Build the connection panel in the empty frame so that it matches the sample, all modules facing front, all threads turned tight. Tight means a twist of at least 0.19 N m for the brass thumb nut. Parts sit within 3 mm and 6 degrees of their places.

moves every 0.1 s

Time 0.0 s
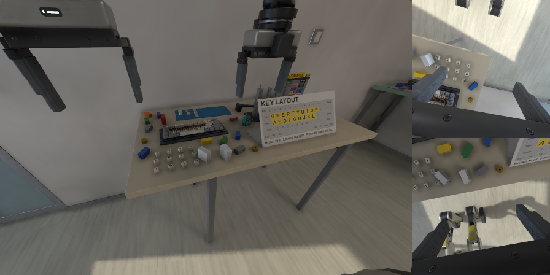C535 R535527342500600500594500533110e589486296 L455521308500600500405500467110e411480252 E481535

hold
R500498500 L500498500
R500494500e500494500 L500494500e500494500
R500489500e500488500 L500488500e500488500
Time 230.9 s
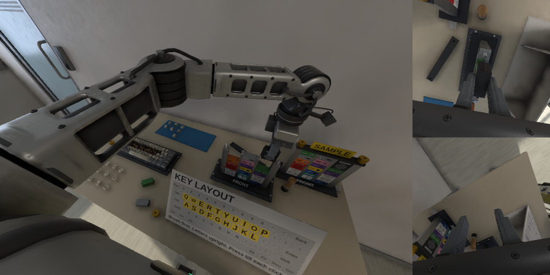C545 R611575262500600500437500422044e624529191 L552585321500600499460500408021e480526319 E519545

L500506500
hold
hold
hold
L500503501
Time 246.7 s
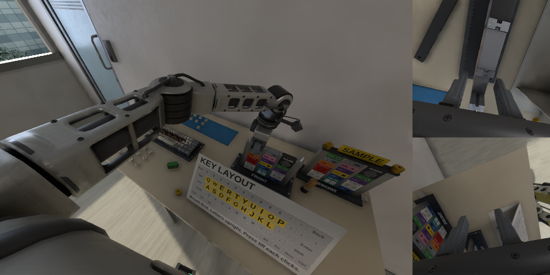C545 R611575262500600500437500422044e624529191 L550602339500600500446501416044e481536318 E519545

L500460500500498500500
L494452500499494500500
L481450501499489500500
L464464501500487500500
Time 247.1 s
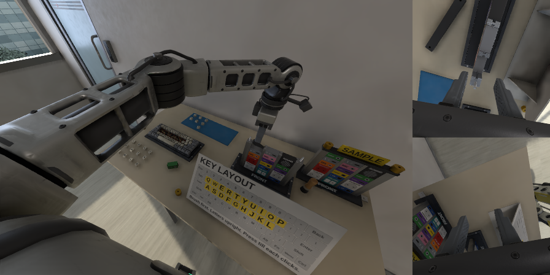C545 R611575262500600500437500422044e624529192 L546582339501600500453500412044e476526321 E519545

L447487502500486501500
L437506502499487501500
L434515502499488500500
L434518501499488500500e436505502
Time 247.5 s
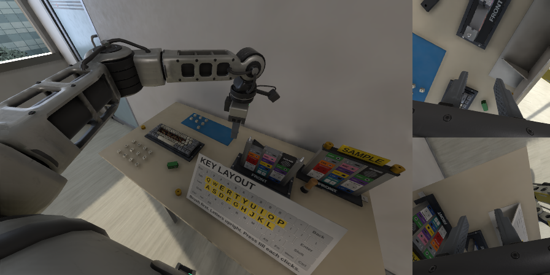C545 R611575262500600500437500422044e624529191 L525580340500600500469500405044e450524326 E519545

L434518501499488501500e436503495
L434518501500488501500
L435518501500488500500
L436517502499488500500
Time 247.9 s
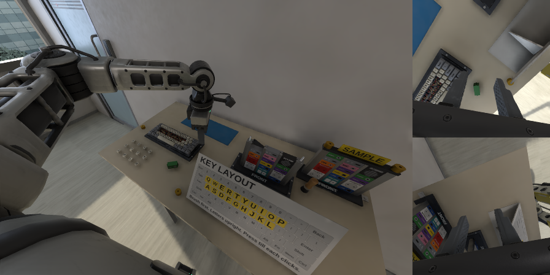C545 R611574262500600500437500422044e624529191 L493588341501600501489501401044e423526322 E519545

L435518502499489501500
L438524502500488501500
L443532502500487500500
L458540501499487500500
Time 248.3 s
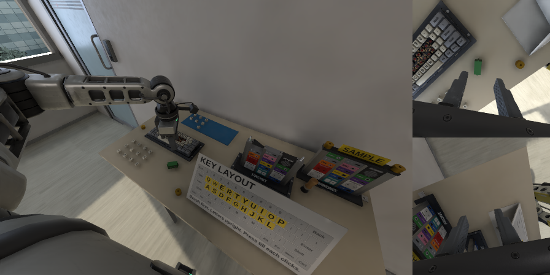C545 R611574262500600500437500422044e624529192 L467599341501600500507500400044e403531310 E519545

L479546500500489501500e494513494
L494543500500493501500e504512502
L500532500500497500500e506508504
L500518500e503504502
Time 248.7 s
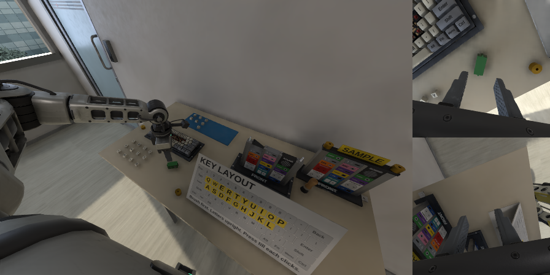C545 R611575262500600500437500422044e624529191 L461616341500600499519499402044e402536309 E519545

Le502503501
hold
hold
L500500500
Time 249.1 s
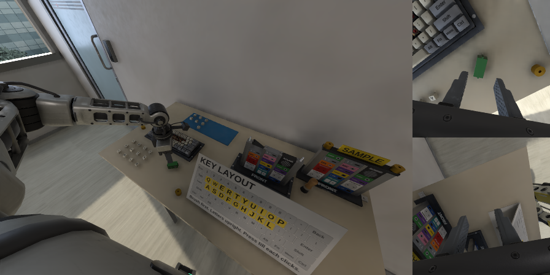C545 R611575262500600500437500422044e624529191 L461618341500600500519500402044e402537309 E519545

L500504501
L500512501500499500500
L500523500
L500532500
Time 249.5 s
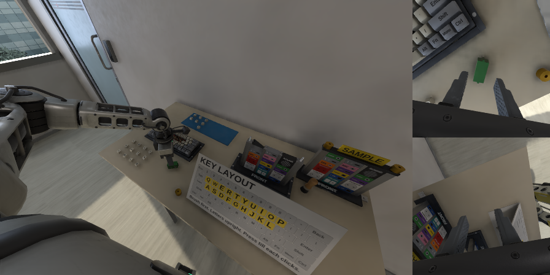C545 R611575262500600500437500422044e624529192 L461625342500600499519499402044e403539310 E519545

L500532500501500500500
L500525501
L500515500
L500506500
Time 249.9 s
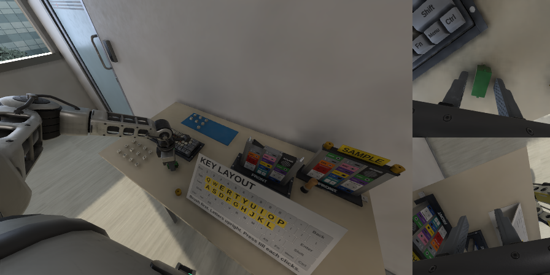C545 R611575262500600500437500422044e624529191 L461634342500600500519500402044e406543311 E519545

L500501500
hold
hold
L500500500500500500460
L500500500500500500460
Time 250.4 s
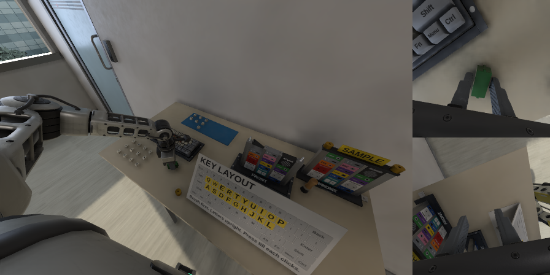C545 R611575262500600500437500422044e624529191 L461634342500600500519500402029e406544311 E519545

L500500500500500500470
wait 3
L500496500
L500489500
L500476500500502500500
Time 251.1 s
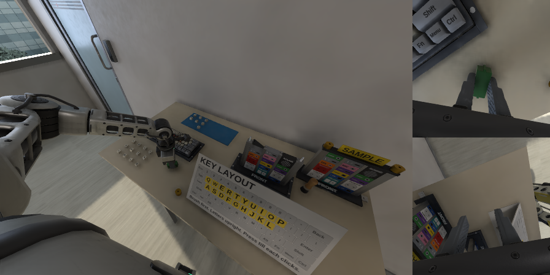C545 R611575262500600500437500422044e624529191 L461632342500600500519500402021e406543311 E519545

L500463500500505500500
L501451500500508500500
L503442500499509500500e492476497
L512441500499511500500
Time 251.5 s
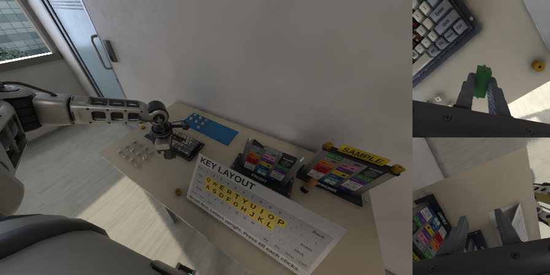C545 R611575262500600500437500422044e624529192 L462612342500600501509500400021e401535309 E519545

L526446499500513501500
L540456499500513501500
L552467499499512500500
L559477498499511500500
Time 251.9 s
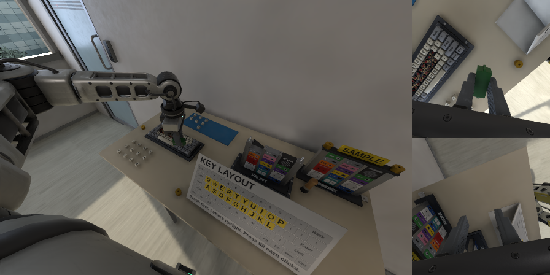C545 R611575262500600500437500423044e624529192 L477593341500600500490500400021e411529316 E519545

L562484498500511500500e553491524
L563486498501510500500
L563486498500510499500
L562487499500511499500
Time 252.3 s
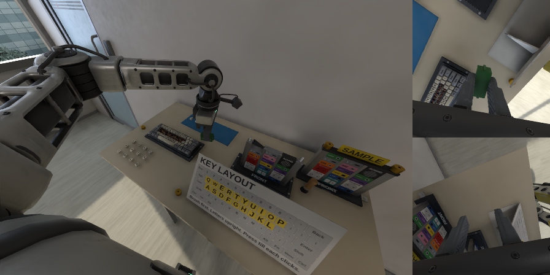C545 R611575262500600500437500422044e624529192 L504586341499600500475500403021e434526325 E519545

L562487499500511499500
L563487498501510500500
L563487498501510500500
L562491498500511500500
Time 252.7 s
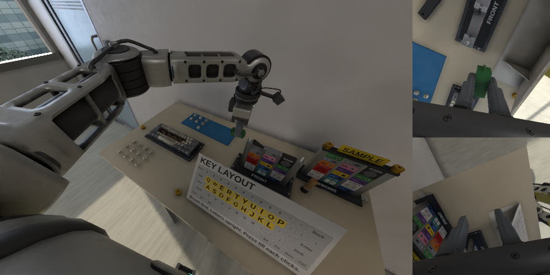C545 R611575262500600500437500422044e624529192 L531580340499600500460499408021e461524325 E519545

L560497498500512499500
L545510499501511499500
L521524500501507499500
L504529501501504499500
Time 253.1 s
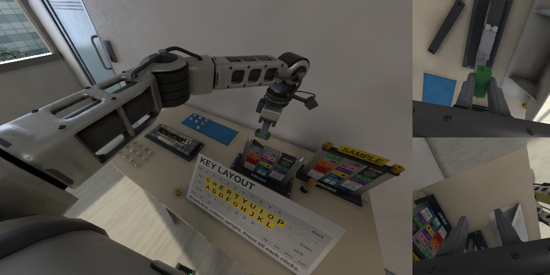C545 R611575262500600500437500422044e624529192 L550584339500600500447500415021e481527319 E519545

L499525501
L499515501500500500500
L500506500
hold
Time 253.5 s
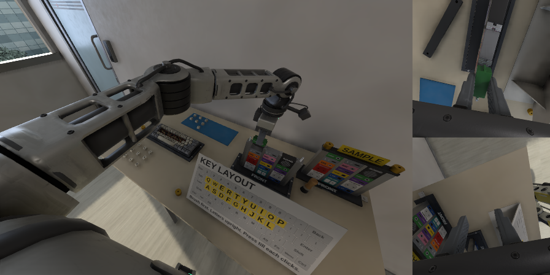C545 R611575262500600500437500422044e624529192 L550591339500600500446500416021e481530318 E519545

hold
L500503500
L500507500
L500508500
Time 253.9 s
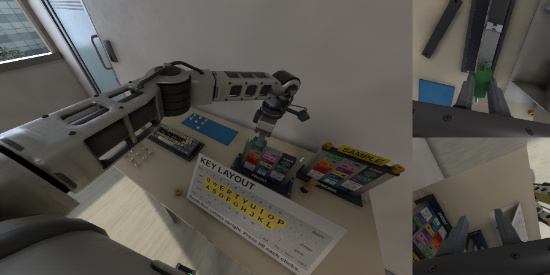C545 R611575262500600500437500422044e624529191 L550593339500600500446500416021e481531318 E519545

L500507500
L500504500
hold
hold
L500504500
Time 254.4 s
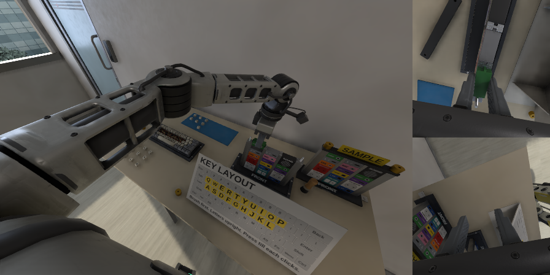C545 R611575262500600500437500423044e624529191 L550595339500600500446500416021e481532318 E519545

L500507500
L500509500
L500508500
L500505500
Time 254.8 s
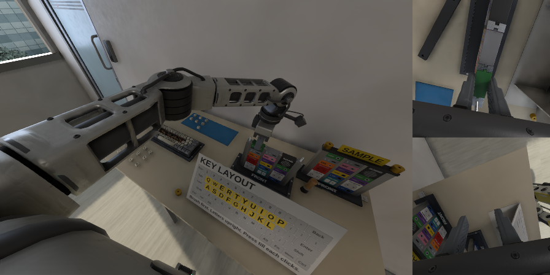C545 R611575262500600500437500422044e624529191 L550598339500600500446500416021e482534318 E519545

hold
hold
L500500500500500500527
hold
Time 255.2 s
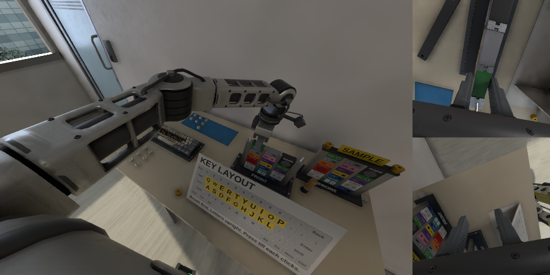C545 R611575262500600500437500422044e624529191 L550598339500600500446500416025e482534318 E519545

hold
hold
L500498500
L500491500
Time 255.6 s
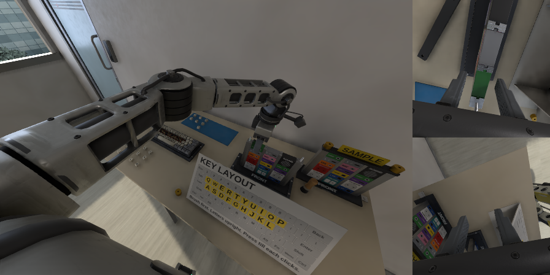C545 R611575262500600500437500422044e624529191 L550598339500600500446500416048e482534318 E519545

L500482500
L500470500
L500462500
L500465500
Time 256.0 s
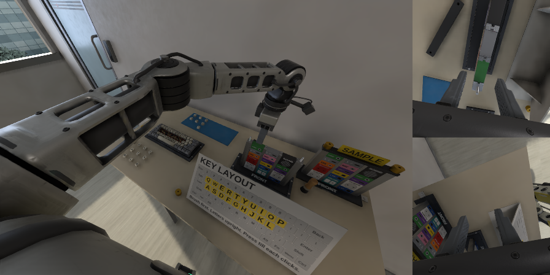C545 R611575262500600500437500422044e624529192 L550584339500600500446500416048e481528318 E519545

L500476500
L500488500
hold
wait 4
L500501500
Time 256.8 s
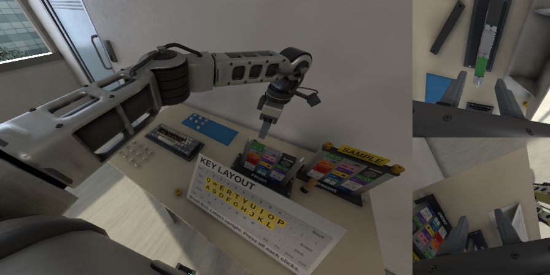C545 R611575262500600500437500422044e624529191 L550580339500600500446500416048e481525318 E519545

hold
hold
hold
B500500497
B501500489
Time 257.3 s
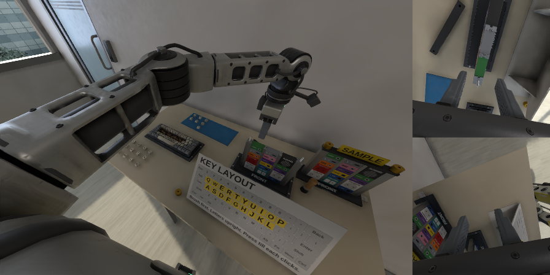C545 R611575262500600500437500423044e624529191 L550580339500600500446500416048e481525318 E519545

L500500499 B501500478
B501500466
R501500499 L501500499 B501500455
B502500445
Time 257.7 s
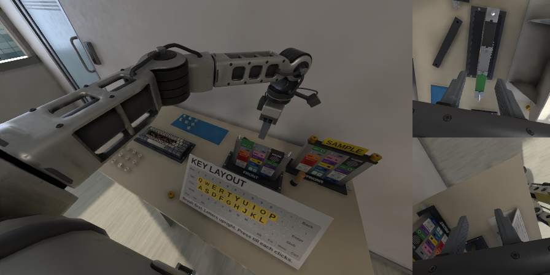C545 R611575262500600500437500422044e624529191 L550580339500600500446500416048e481525318 E519545

R500500499 B503500437
R500500499 L501500500 B503500431
B502500426
B502500423
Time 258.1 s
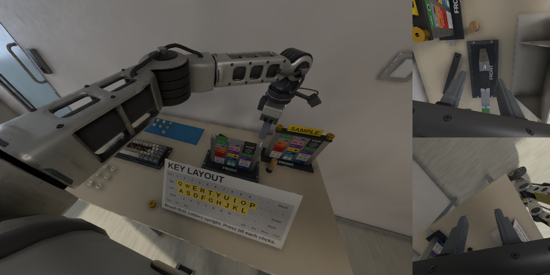C545 R611575261500600500437500422044e623529187 L550580339500600500446500416048e484525318 E519545

B503500421
L500500500 B503499422
B503499425
B502500430
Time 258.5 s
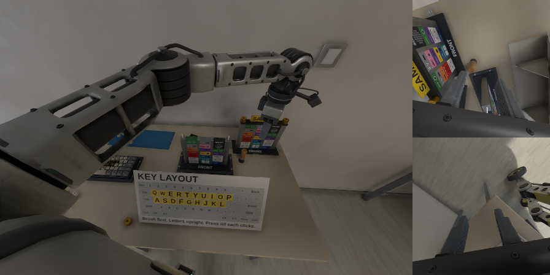C545 R611575261500600500437500422044e623529187 L550580339500600500446500416048e484525319 E519545

B502500436
B502500444
B502500453
L499500501 B501500463
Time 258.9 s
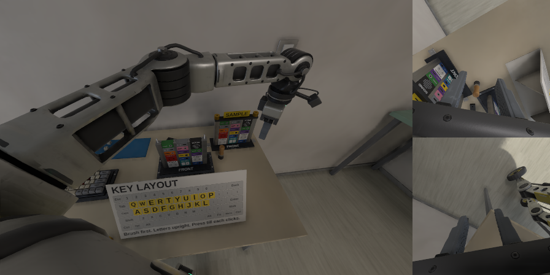C545 R611575261500600500437500422044e624530191 L550580339500600500446500416048e481525318 E519545

R499500501 B501500475
B501500487
L499500501
R500500501
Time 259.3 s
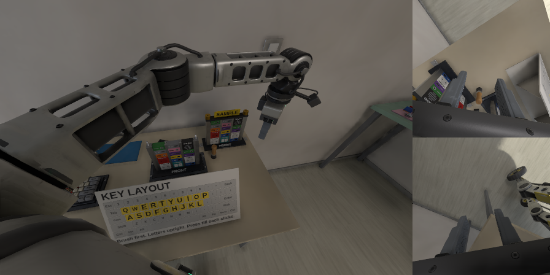C545 R611575262500600500437500422044e624529191 L550580339500600500446500416048e481525318 E519545

hold
hold
hold
L493500503
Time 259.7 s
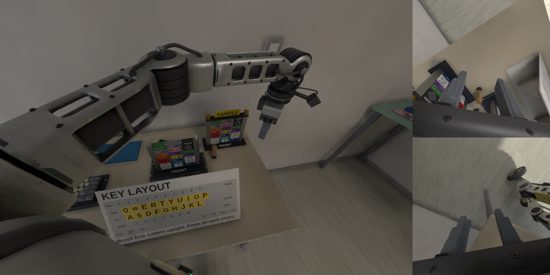C545 R611575262500600500437500423044e624529191 L550580339500600500446500416048e481525318 E519545

L485499506500499500500
L473498511500497500500
L463497516500497500500
L453496520500496500500
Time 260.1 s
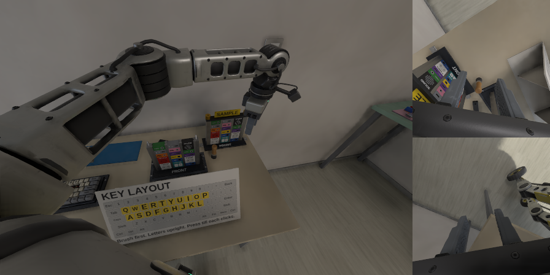C545 R611575262500600500437500422044e624529191 L539579344500600500449500414048e470524323 E519545

L447496522500495500500
L444496524499495500500
L443496524499496500500
L443496524500496501500
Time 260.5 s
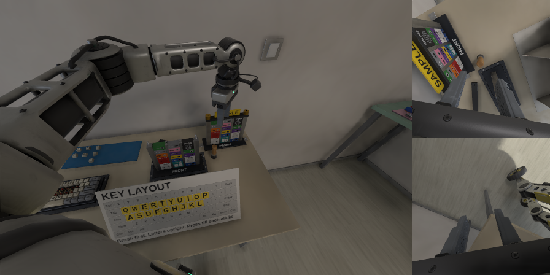C545 R611575262500600500437500422044e624529191 L516577354501600500455500411048e449523326 E519545

L443497524500495501500
L443497523500495500500
L443497524500495500500
L444500524500495501500
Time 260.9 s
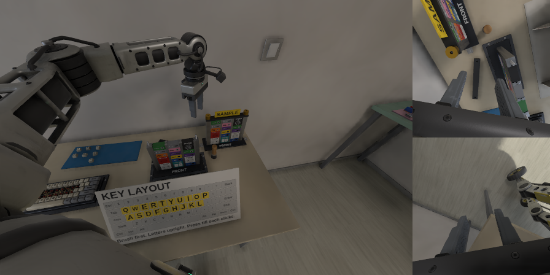C545 R611575262500600500437500423044e624529191 L488576365500600500462500407048e431523324 E519545

L446506523500494501500
L452522520500494500500
L461538516500494500500
L477551510500494500500
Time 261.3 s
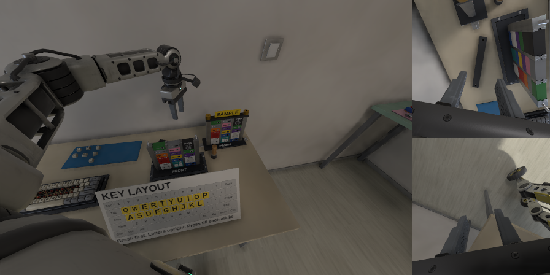C545 R611575262500600500437500423044e624529191 L469587373500600500471500404048e420528320 E519545

L491557504500495501500
L499554501500496501500e505519500
L501546500501496500500e506514501
L500532500e505513501
